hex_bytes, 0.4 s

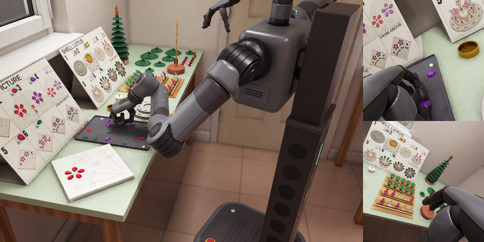R 170 359 1471, 0 100 -1, -83 0 55, 96, tips 17 -13 122, 29 106 123, 6 107 125, -18 107 121. L -224 680 1133, 0 100 7, 100 0 7, 4, tips 17 -31 107, 25 -59 109, 6 -44 66, -13 -41 59. Camera 1455, 1 50 86, 100 -3 0

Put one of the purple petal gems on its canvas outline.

8008008008008008000008008008008008008008008008008008008006A476E71E7D18119A9FFF800800800800800800800800800800800800
